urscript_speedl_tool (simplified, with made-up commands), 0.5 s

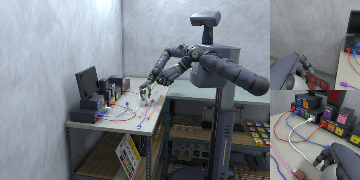R 80 573 1737, 8 87 -49, -99 1 -16, 19, tips 15 23 124, 15 70 125, 6 44 74, -10 41 66, -21 39 60. L 150 326 1199, -20 86 46, 91 0 41, 15, tips 17 -26 106, 17 -68 108, 7 -44 74, -10 -40 66, -21 -39 60. Base. Camera 636, 0 29 96, 100 0 0

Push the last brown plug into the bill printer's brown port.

right: speedl(in_tool([0.030, -0.001, 0.051, -0.19, 0.01, 0.30]), a=5)
right: rq_move(207)
right: set_thumb([0.000, 0.000, 0.000])
right: set_index([0.000, 0.000, 0.000])
right: set_middle([0.000, 0.000, 0.000])
right: set_ring([0.000, 0.000, 0.000])
right: set_little([0.000, 0.000, 0.000])
left: speedl(in_tool([0.000, 0.000, 0.000, 0.00, 0.00, 0.00]), a=5)
left: rq_move(215)
left: set_thumb([0.000, 0.000, 0.000])
left: set_index([0.000, 0.000, 0.000])
left: set_middle([0.000, 0.000, 0.000])
left: set_ring([0.000, 0.000, 0.000])
left: set_little([0.000, 0.000, 0.000])
set_base([0.000, 0.000, 0.000])
